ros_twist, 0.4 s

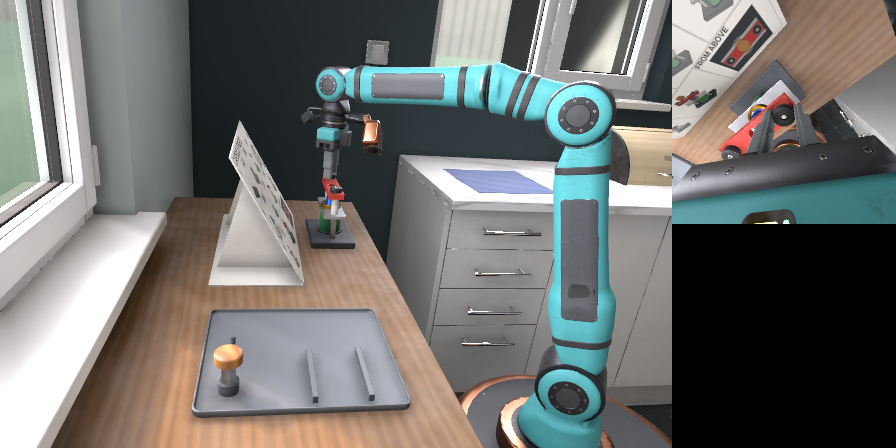R 581 -417 156, 0 0 -100, -49 -87 0, 28. Camera 784 800 473, -17 -92 -35, -98 16 8

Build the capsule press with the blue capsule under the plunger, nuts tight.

twist: {linear: {x: 0.000, y: 0.000, z: 0.000}, angular: {x: 0.00, y: 0.00, z: 0.00}}
gripper: {position: 0.038}
